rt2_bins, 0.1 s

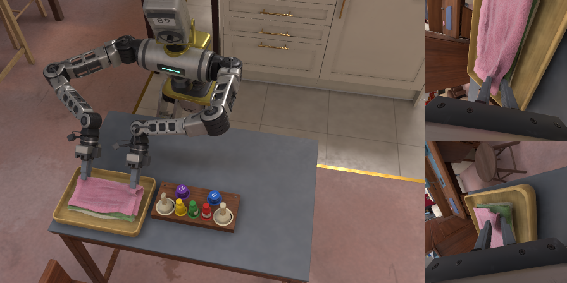R 554 -180 59, 70 9 -71, -70 -9 -71, 20. L 531 12 59, 70 9 -70, -70 -9 -71, 20. Base. Camera 1194 588 1300, -59 -23 -77, -33 94 -3

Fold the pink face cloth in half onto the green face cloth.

0 124 127 129 128 128 128 208 124 127 129 128 128 128 208 128 128 128
